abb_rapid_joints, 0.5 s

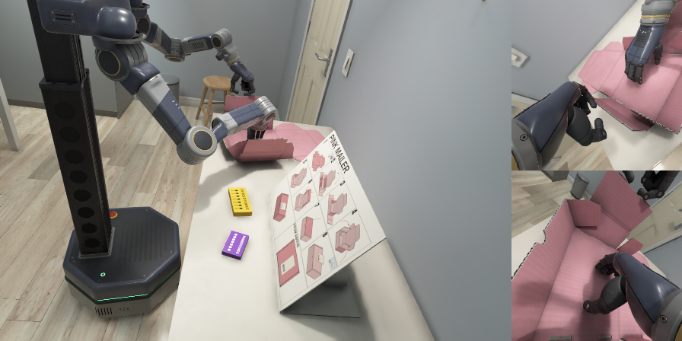R joints 32 53 -71 74 76 -69 -49, 518 -58 17, 0 -1 -100, 20 98 -1, 70, tips 15 6 124, 21 93 125, 5 89 124, -12 94 122, -27 94 108. L joints 48 63 -73 105 53 -77 21, 506 139 142, -1 0 -100, -90 44 1, 12, tips 17 -26 106, 18 -63 106, 6 -43 73, -10 -40 65, -21 -39 59. Torso joints 554. Base. Camera 178 -1123 660, 28 78 -56, 96 -24 15
T_ROB_R: MoveAbsJ [31.7,52.8,-71.0,73.5,75.6,-68.7,-48.8], vmax, fine, tool0;
T_ROB_R: g_MoveTo 69.8;
T_ROB_R: Set_thumb [14.8,6.4,124.4];
T_ROB_R: Set_index [21.4,93.4,124.9];
T_ROB_R: Set_middle [4.7,89.0,124.1];
T_ROB_R: Set_ring [-12.2,93.7,121.8];
T_ROB_R: Set_little [-27.3,93.7,107.6];
T_ROB_L: MoveAbsJ [48.1,62.7,-73.2,105.0,52.9,-77.3,21.4], vmax, fine, tool0;
T_ROB_L: g_MoveTo 12.0;
T_ROB_L: Set_thumb [16.9,-26.0,106.0];
T_ROB_L: Set_index [18.0,-62.8,105.8];
T_ROB_L: Set_middle [6.0,-43.1,73.4];
T_ROB_L: Set_ring [-9.6,-40.2,65.4];
T_ROB_L: Set_little [-21.1,-39.0,59.1];
Set_torso [553.9];
Set_base [0.0,0.0,0.0];

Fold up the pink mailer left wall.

T_ROB_R: MoveAbsJ [31.5,52.2,-71.7,72.1,74.9,-68.4,-49.3], vmax, fine, tool0;
T_ROB_R: g_MoveTo 75.7;
T_ROB_R: Set_thumb [14.8,2.5,124.6];
T_ROB_R: Set_index [21.2,92.2,125.4];
T_ROB_R: Set_middle [4.4,93.0,125.4];
T_ROB_R: Set_ring [-12.2,94.4,121.9];
T_ROB_R: Set_little [-27.6,95.6,107.3];
T_ROB_L: MoveAbsJ [36.4,66.8,-68.9,75.5,74.5,-69.8,-22.2], vmax, fine, tool0;
T_ROB_L: g_MoveTo 14.6;
T_ROB_L: Set_thumb [16.9,-26.5,105.7];
T_ROB_L: Set_index [17.5,-67.2,107.1];
T_ROB_L: Set_middle [5.9,-43.2,74.9];
T_ROB_L: Set_ring [-9.7,-40.2,66.7];
T_ROB_L: Set_little [-20.6,-39.0,59.6];
Set_torso [552.9];
Set_base [0.0,-0.1,0.0];
